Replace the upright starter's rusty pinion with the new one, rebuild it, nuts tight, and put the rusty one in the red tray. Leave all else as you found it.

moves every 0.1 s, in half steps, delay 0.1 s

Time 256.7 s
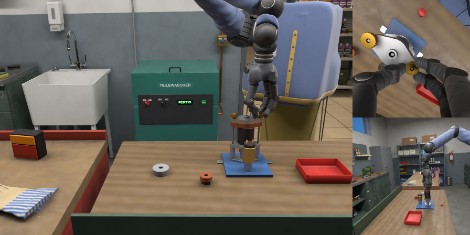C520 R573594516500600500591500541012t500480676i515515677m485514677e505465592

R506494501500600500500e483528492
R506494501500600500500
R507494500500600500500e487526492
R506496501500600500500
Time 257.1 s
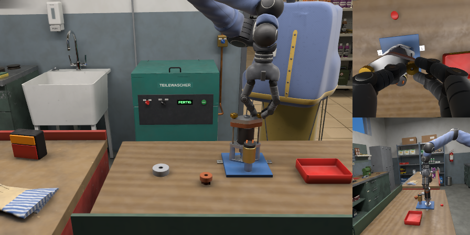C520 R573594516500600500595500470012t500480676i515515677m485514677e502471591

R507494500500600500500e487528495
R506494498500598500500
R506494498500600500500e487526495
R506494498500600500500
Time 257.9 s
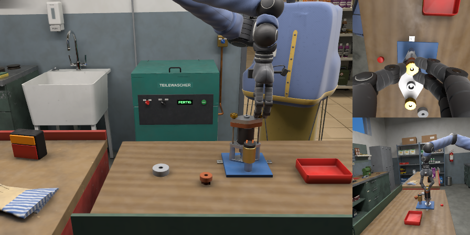C520 R573594517500600500489500401012t500480676i515515677m485514677e497481589

hold
R503492498500498500500t500522491i500485494m500487495e502492503
R503490498500496500500t500510497i500493498m500494498e508482504
R505486497500492500500t500499500i500501500m500501500e513468508
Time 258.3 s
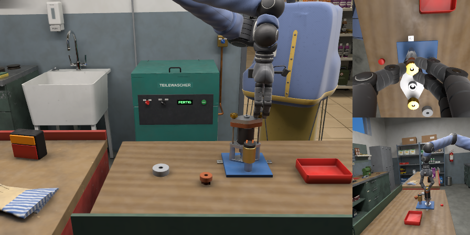C520 R573594517500600500486500401012t500480676i515515677m485514677e497481589

R503484498500482500500t500499500i500502500m500502500e514466510
R504486499500452500500t500498499i500503500m500503500e512468511
R503492501500420500500t500497499i500504500m500504500e510474508
R503498501500402500500t500495499i500507500m500507500e511478505
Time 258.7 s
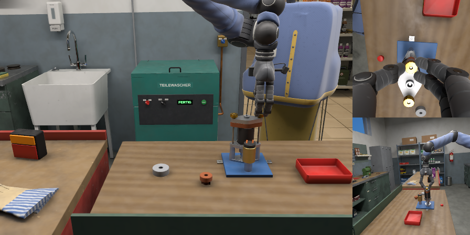C520 R573592516500600500502500400016t500478677i515517678m485516677e500474591

R503498501500398500500t500497500i500506500m500507500
R504500502500398500500i500505500e513478505
R503498501498398501500m500503501
R503496501498402501500
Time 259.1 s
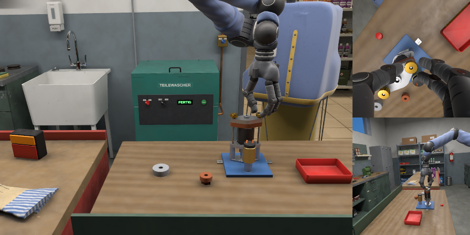C520 R573592516500600500568500426027t500474676i515524678m485523677e503469592

R503496501500406500500e506494501
R503498501501408502500
R503498501501406502500
R504498502500402500500e517478503
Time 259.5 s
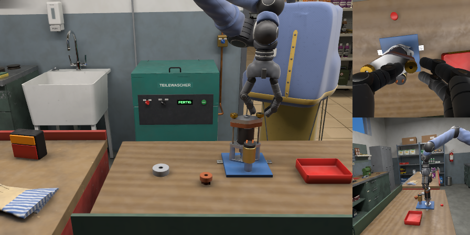C520 R573592516500600500598500478029t500474676i515525678m485525678e505465593

R504498502500398500500
R503498501498398501500e521474505
R503496501500400500500
R503498501500398500500e522474504
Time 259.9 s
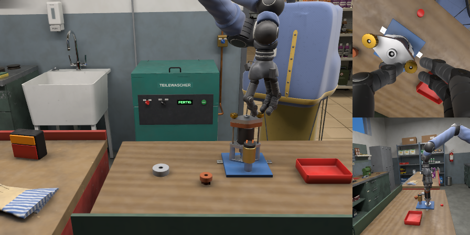C520 R573592516500600500583500555029t500474676i515525678m485525678e509460594

R503498501500398500500
R503498501498398501500
R503496501498400501500e527474504
R503496501500400500500
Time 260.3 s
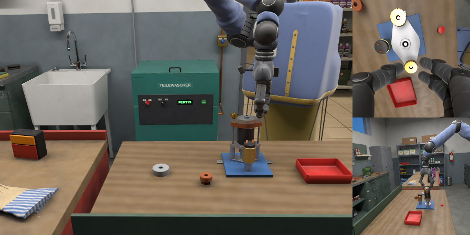C520 R573592516500600500525500597029t500474676i515525678m485525678e514454595

R503498501501400502500e531474503
R503498501500398500500
R504498502500398500500e532474505
R503496501500396500500
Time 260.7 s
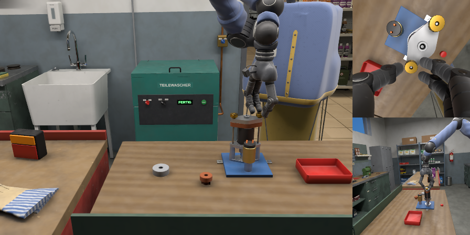C520 R573592516500600500454500589029t500474676i515525678m485525678e521448597

R503498501500396500500
R503498501500396500500e533474502
R503498501500396500500
R504496499498394501500
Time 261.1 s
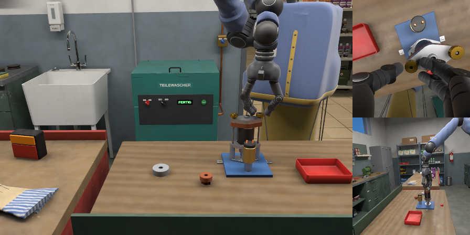C520 R573592516500600500406500533029t500474676i515525678m485525678e528442598

R503498501500394500500e540478502
R501498502500392500500
R503498501500394500500
R504498502500410500500e538482499
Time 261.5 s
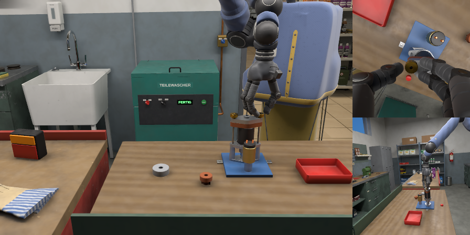C520 R573592516500600500409500458029t500474676i515525678m485525678e537436599

R503498501500450500500
R503496501
R501498502500498500500
hold
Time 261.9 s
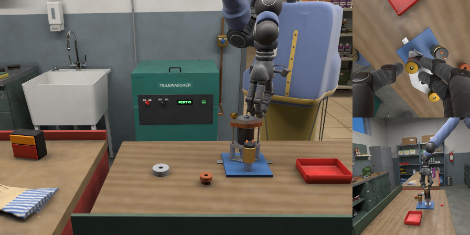C520 R573592516500600500434500425029t500474676i515525678m485525678e542433599

hold
R504504499500502500500t500504500i500496500m500495500
R504510499500504500500
R503510501t500505500i500496500m500494500
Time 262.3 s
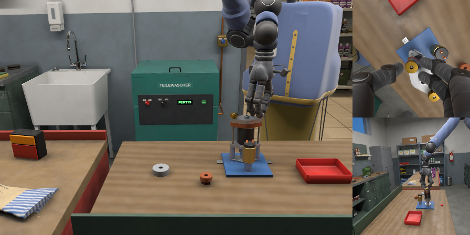C520 R573592516500600500434500425027t500474676i515524678m485524678e542433599

R503502501500504500500t500504500i500496500m500494500
Rt500499500i500496500m500494500
R503498501498504501500i500496501m500499500
R503498501i500496500
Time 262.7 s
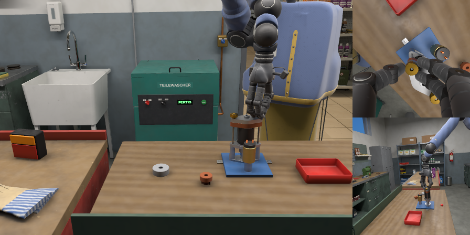C520 R573594516500600500432500426019t500477677i515520678m485519679e541434598

R503498501501506502500i500495500
R503498501500518500500i500499500m500498500e472518495
R504498499500534500500t500509497i500494497m500492497e447532493
R503498501500564500500t500515494i500489495m500487495
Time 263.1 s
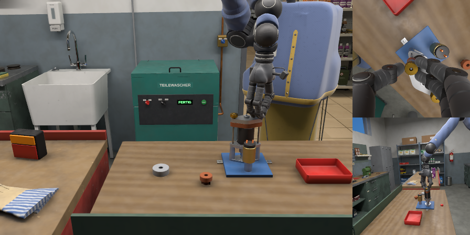C520 R573594516500600500427500431019t500476677i515516678m485518679e539435598

R503498501500590500500t500520492i500485493m500483493
R503496501500602500500t500521491i500485493m500484493
R503496501500602500500t500522491i500484494
R503496501500602500500m500484494e464530493
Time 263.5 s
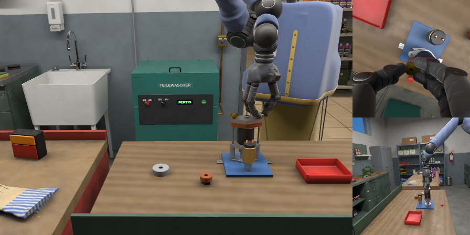C520 R573594516500600500404500473013t500479676i515514677m485514677e528442597

R503496501500604500500
R504496502500602500500i500484493m500484493
R504496502500602500500e468530492
R504496502500602500500
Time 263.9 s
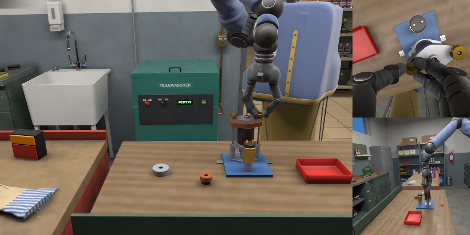C520 R573594516500600500415500553012t500479676i515514677m485514678e521448596

R504496502500602500500
R504496502500602500500e471532493
R504496502500600500500
R504496502500602500500e476530492
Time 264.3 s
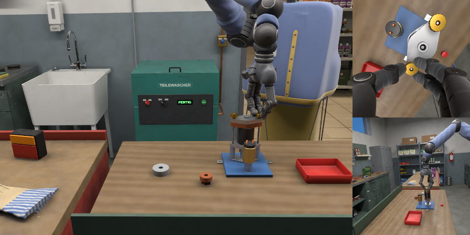C520 R573594516500600500464500593012t500479676i515514677m485514677e514454595

R506496501500602500500
R506496501500602500500
R506496501500602500500e476532492
R506496501500604500500
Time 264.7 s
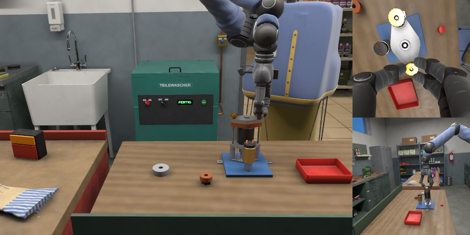C520 R573594516500600500544501590012t500479676i515514677m485514677e509460593

R506496501500602500500e481530493
R504496499500600500500
R504496499500596500500e481528493
R504494499500592500500e489514498
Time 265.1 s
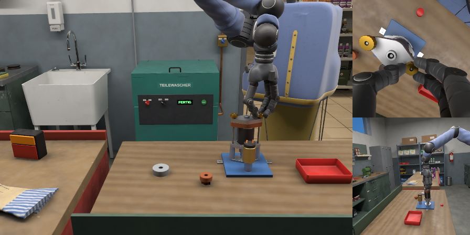C520 R573594516499600500593501536012t500479676i515514677m485514677e505466592

R504496499500594500500e494506499
R504496499500598500500
R504494499500572500500
R503496498499534498500t500522490i500487494m500482493
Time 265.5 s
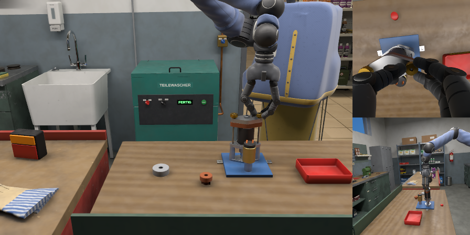C520 R573594516499600500595501470012t500479676i515512677m485516678e503469591

Ri500489495m500480492
R504496495500502500500
R504496495t500520491i500491496m500481493
R504494495t500509496i500496498m500491497
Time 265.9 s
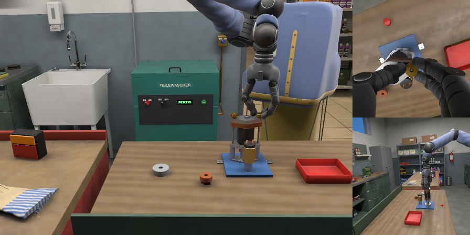C520 R573594517500600500590500456012t500479676i515510676m485517678e502471591

Rt500499500i500501500m500501500
Rt500499500i500502500m500502500
R502494496t500498500i500503500m500503500
Rt500498500i500504500m500504500
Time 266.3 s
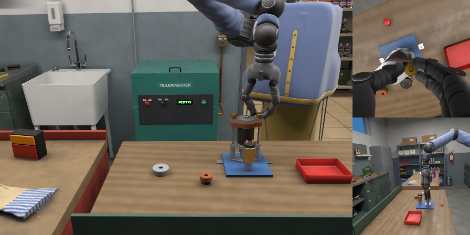C520 R573594517500600500590500456017t500476676i515512677m485519678e502471591

Rt500495500i500512501m500506500
Rt500494500i500514501
Rt500496500i500513501
R503496501t500499500i500506501m500503500
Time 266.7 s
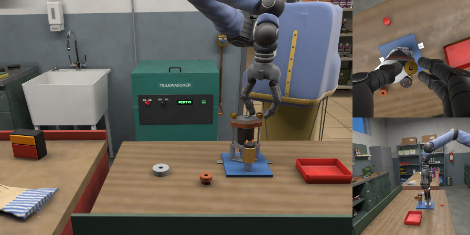C520 R573593516500600500590500456031t500470676i515524678m485524678e502471591

R504482502t500502500
R504470502500498500500i500499500e505480511
R502466506498484501500t500501500
R499470513498468501500
